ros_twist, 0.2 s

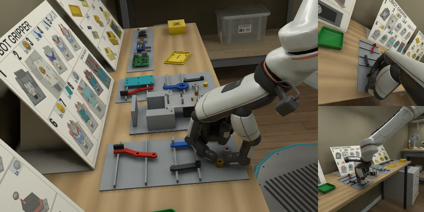R 638 225 807, 1 -1 -100, 67 -74 1, 0, tips 25 50 154, 26 81 157, 9 63 95, -14 59 85, -31 58 77. Camera 914 695 1255, -28 -82 -50, -93 36 -9

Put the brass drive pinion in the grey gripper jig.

twist: {linear: {x: -0.007, y: -0.040, z: 0.055}, angular: {x: 0.00, y: 0.01, z: 0.10}}
gripper: {position: 0.000}
thumb: {thumb_x: 0.001, thumb_y: 0.008, thumb_z: 0.000}
index: {index_x: 0.001, index_y: -0.006, index_z: -0.002}
middle: {middle_x: 0.000, middle_y: 0.000, middle_z: 0.000}
ring: {ring_x: 0.000, ring_y: 0.000, ring_z: 0.000}
little: {little_x: 0.000, little_y: 0.000, little_z: 0.000}
